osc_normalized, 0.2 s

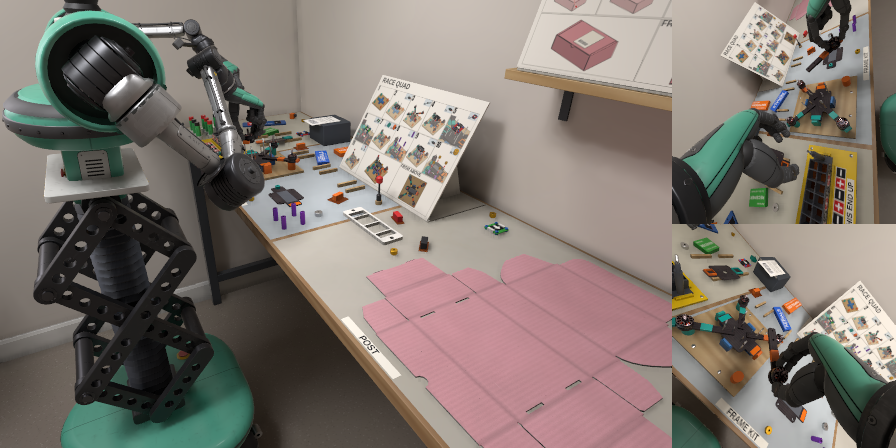R 353 54 148, 1 -1 -100, 96 27 0, 23, tips 15 27 124, 23 65 126, 6 64 125, -10 43 56, -22 42 51. L 386 354 184, 0 0 -100, -63 77 0, 44, tips 15 -17 124, 24 -76 125, 6 -76 125, -10 -40 66, -21 -39 59. Base. Camera 0 -1089 494, 42 78 -47, 88 -48 -1

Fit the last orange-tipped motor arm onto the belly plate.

[-0.065, 0.147, -0.044, 0.003, 0.001, -0.014, 0.84, 0.000, 0.000, 0.000, 0.000, 0.000, 0.000, 0.000, 0.000, 0.000, 0.000, 0.000, 0.000, 0.000, 0.000, 0.000, 0.000, 0.000, 0.000, 0.000, 0.000, 0.000, 0.08, 0.000, 0.000, 0.000, 0.000, 0.000, 0.000, 0.000, 0.000, 0.000, 0.000, 0.000, 0.000, 0.000, 0.000, 0.000, 0.000, 0.000, 0.000]
